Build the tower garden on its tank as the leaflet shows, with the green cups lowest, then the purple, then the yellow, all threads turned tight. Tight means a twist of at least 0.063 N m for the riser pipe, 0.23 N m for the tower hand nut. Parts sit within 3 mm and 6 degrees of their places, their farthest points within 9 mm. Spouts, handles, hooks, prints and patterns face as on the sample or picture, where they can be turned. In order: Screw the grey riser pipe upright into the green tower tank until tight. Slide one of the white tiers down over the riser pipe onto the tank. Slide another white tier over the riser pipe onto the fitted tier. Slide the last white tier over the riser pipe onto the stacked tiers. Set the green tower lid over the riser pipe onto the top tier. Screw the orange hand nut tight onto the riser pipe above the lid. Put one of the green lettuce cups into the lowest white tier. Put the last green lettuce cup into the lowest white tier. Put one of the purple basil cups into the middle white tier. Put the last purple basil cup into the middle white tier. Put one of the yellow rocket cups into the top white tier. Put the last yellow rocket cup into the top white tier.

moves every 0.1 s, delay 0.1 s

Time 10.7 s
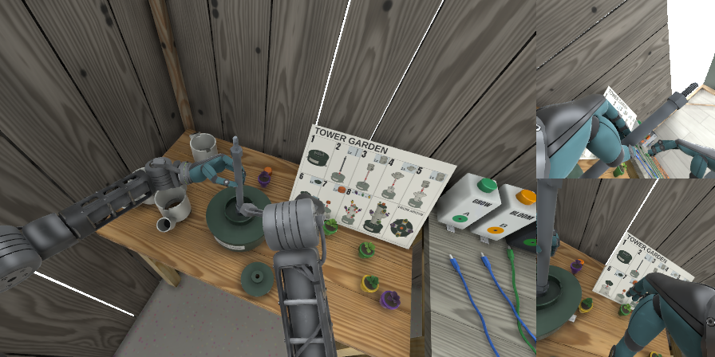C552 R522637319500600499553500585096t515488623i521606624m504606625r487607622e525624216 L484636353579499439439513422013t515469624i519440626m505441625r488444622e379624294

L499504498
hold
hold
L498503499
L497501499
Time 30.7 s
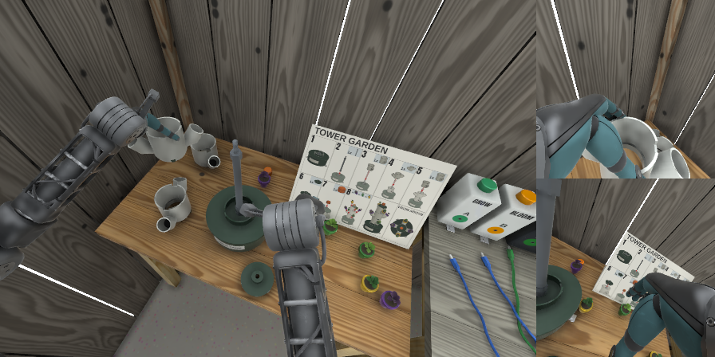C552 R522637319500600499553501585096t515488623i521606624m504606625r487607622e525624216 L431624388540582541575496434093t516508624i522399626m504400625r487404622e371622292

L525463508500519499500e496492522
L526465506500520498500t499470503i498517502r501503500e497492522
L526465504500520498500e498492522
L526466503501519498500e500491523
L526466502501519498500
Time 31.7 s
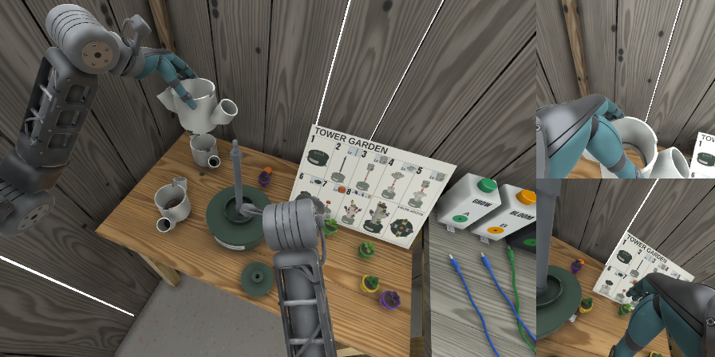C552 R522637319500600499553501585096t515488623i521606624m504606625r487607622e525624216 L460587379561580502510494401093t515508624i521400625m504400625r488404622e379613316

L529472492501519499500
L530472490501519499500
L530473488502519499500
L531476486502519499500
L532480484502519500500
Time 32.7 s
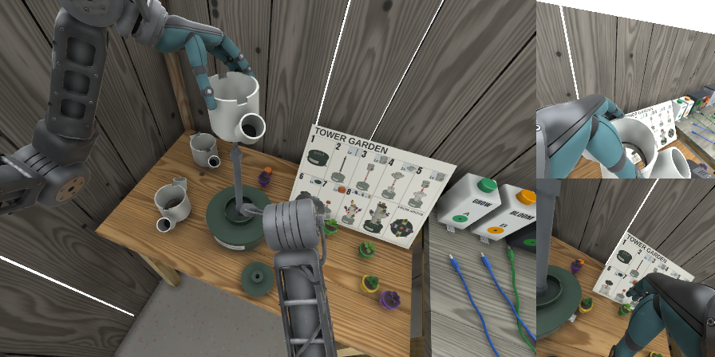C552 R522637319500600499553501585096t515488623i521606624m504606625r487607622e525624216 L485571353550579464442500418093t515508624i521400625m504400625r488404622e396605326

L501505499
hold
hold
L499516500
L499533499501500502500
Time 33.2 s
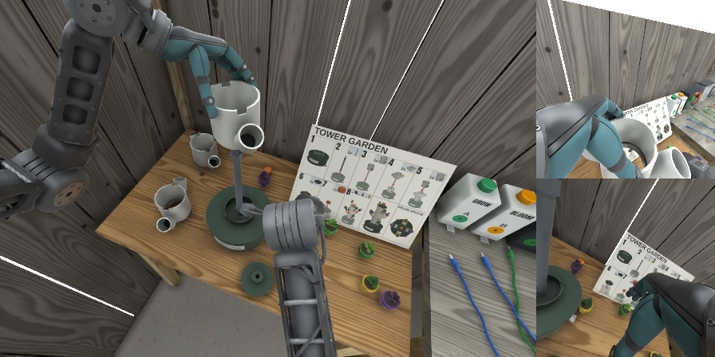C552 R522636319500600499553500585096t515488623i521606624m504606625r487607622e525624216 L485575353550579464441500420093t515508624i521400625m504400625r488404622e394607324

L499545498
L499550499501500501500
L499553500t499471503i500516503m501511501r500504500
L500553500
L500553500
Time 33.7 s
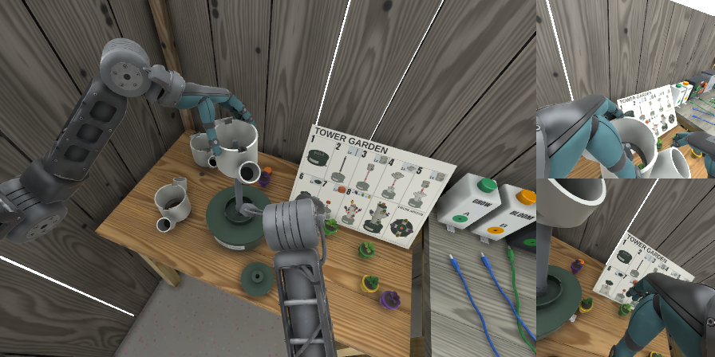C552 R522637319500600499553501585096t515488623i521606624m504606625r487607622e525624216 L485599352548580465440501420093t515508624i521399625m504400625r488404622e385615314

L500553500
L500553500
L501553500
L500553500
L500552500
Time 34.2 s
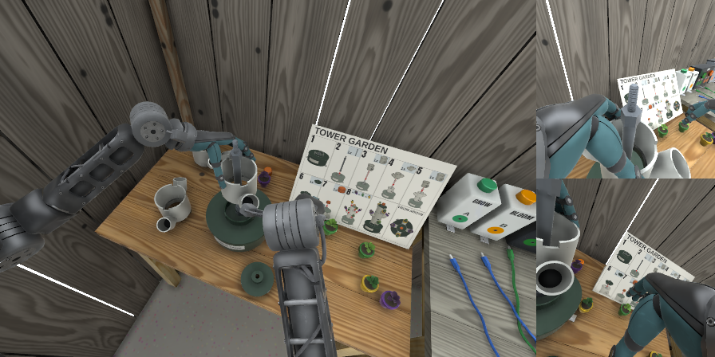C552 R522637319500600499553501585096t515488623i521606624m504606625r487607622e525624216 L485629352548580465441501420093t514508624i522399625m504400626r487404622e377621301

L500544500t501472503m500512500r501505500
L500534500
L500518501
L500506500
hold
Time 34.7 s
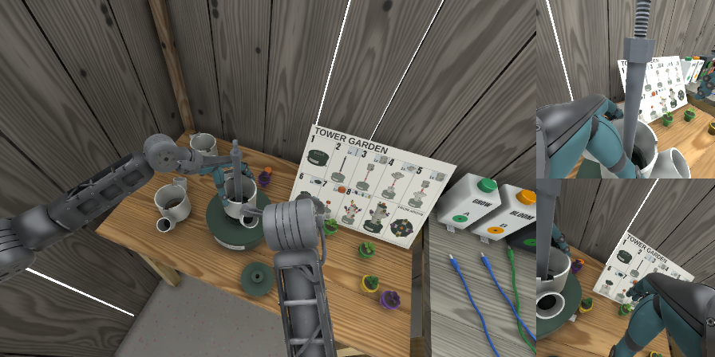C552 R522637319500600499553501585096t515488623i521606624m504606625r487607622e525624216 L485647352548580465441501419093t515508624i522399626m504401626r488404621e376623295

hold
L500499500
hold
L500500500
L499503500
L499505500
L499506500
L500506500
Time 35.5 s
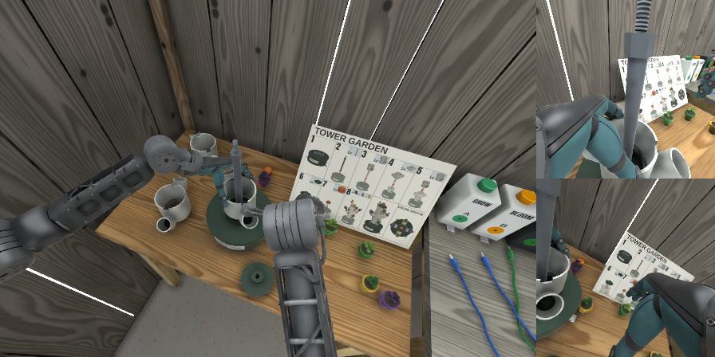C552 R522637319500600499553501585096t515488623i521606624m504606625r487607622e525624216 L484648352548580465441501419093t515508624i522399626m504401626r488404621e375623294

L500505500
L500505500
L500505500
L500505500
L500503500
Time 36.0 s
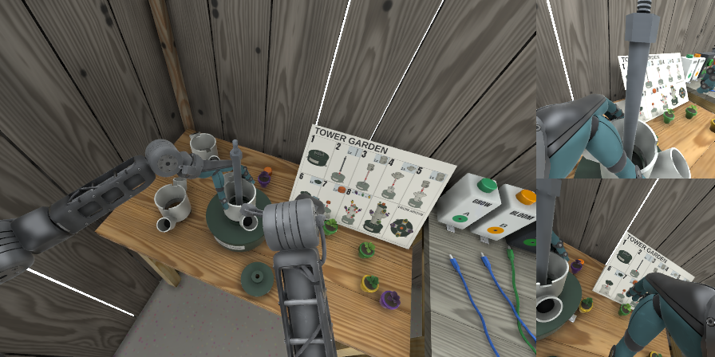C552 R522637319500600499553501585096t515488623i521606624m504606625r487607622e525624216 L484651352548581465441501419093t515508624i522399626m504401626r488404621e375623294

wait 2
L500501500t499485503i499509502m500506501r500503500
L500502500t500499500i500501500m500501500r500501500
Lt500502500i500498500m500498500r500498500
Lt500502499i500496499m500496500r500495500
Lt499506498i500492497m500490498r500489499
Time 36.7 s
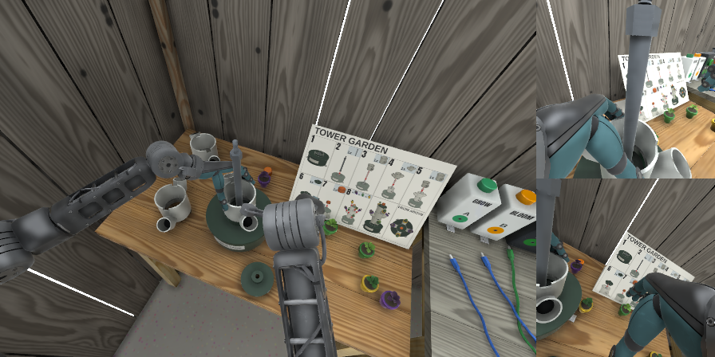C552 R522637319500600499553501585096t515488623i521606624m504606625r487607622e525624216 L484652352548580466441501419096t516511623i522397625m504399626r488403621e375623293

L499499500t499510495i499491495m500490497r500485497
L492488502t499507496i499491494
L484476505499499500500t500502498i499491494
L479470506499495501500t501499500i500498498
L478472505499491502500t502499501i500501501
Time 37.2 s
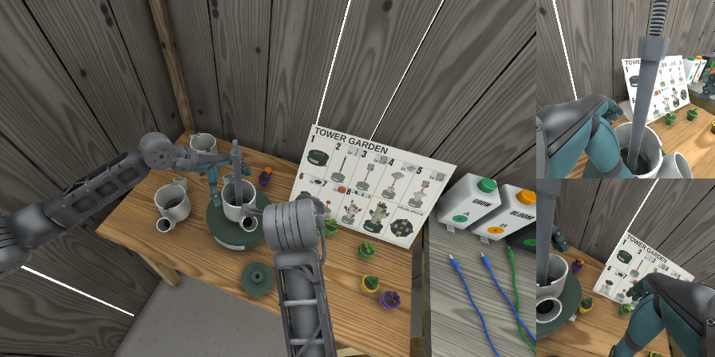C552 R522637319500600499553501585096t515488623i521606624m504606625r487607622e525624216 L480645355549580466442500418096t515519619i521386619m504388623r487388619e373622295

L479478499499487502500
L479485495499484502500t499500500
L479493491498483503500
L478498488498483503500
L478502486499483503500
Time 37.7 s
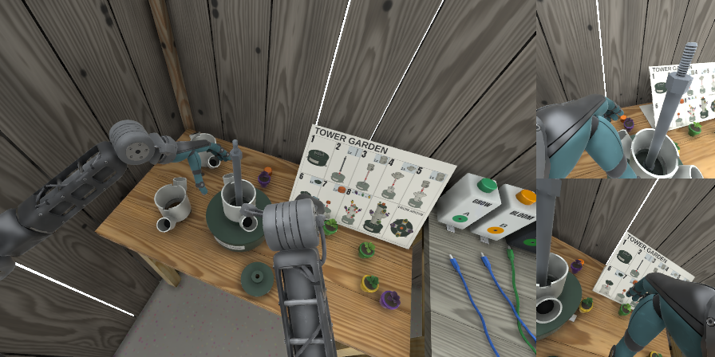C552 R522637319500600499553501585096t515488623i521606624m504606625r487607622e525624216 L469637357552583479466497406096t515518620i521388621m504388623r487387618e369622290

L478506484500482503500
L478508484500482502500
L478510484500482502500
L477511484500482502500
L477513484501483502500
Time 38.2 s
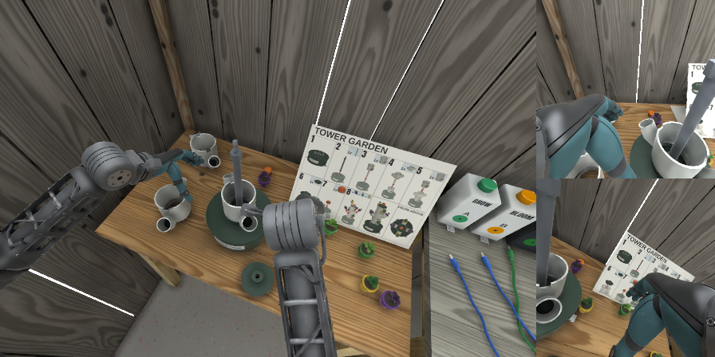C552 R522637319500600499553501585096t515488623i521606624m504606625r487607622e525624216 L454641354553585498500497400096t515518620i521388621m504388623r487387618e365624271

L476514484501483502500
L475515485502482501500e504493469
L473516486502482501500e497490472
L471517486502483501500e493489476
L471519487503483499500e490489479
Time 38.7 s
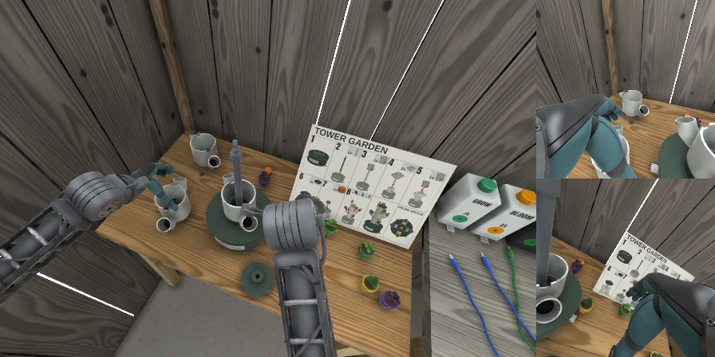C552 R522636319500600499553501585096t515488623i521606624m504606625r487607622e525624216 L438649352549585518533501406096t515518620i521388621m504388623r487387618e363621252

L470522490504483498500e494490481
L469525494504482497500e497493487
L472528499504483496500e498496494
L481528505504486496500e500502504
L492524509503490497500e502506510
